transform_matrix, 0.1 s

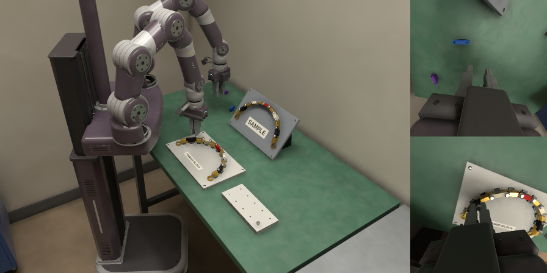R 278 26 919, 0 -1 -100, 86 -51 0, 10. L 393 287 954, 0 0 -100, -80 -60 0, 26. Base. Camera 267 -1169 1753, 4 81 -59, 100 -4 1
right matrix: 0.506 0.862 0.000 0.278 0.862 -0.506 -0.007 0.026 -0.006 0.004 -1.000 0.919; gripper: 0.010
left matrix: 0.604 -0.797 -0.004 0.393 -0.797 -0.604 0.002 0.287 -0.004 0.002 -1.000 0.954; gripper: 0.026
base: 0.000 0.000 0.000

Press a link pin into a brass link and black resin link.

right matrix: 0.506 0.862 0.000 0.278 0.862 -0.506 -0.008 0.026 -0.007 0.004 -1.000 0.920; gripper: 0.000
left matrix: 0.604 -0.797 -0.004 0.393 -0.797 -0.604 0.003 0.287 -0.005 0.002 -1.000 0.954
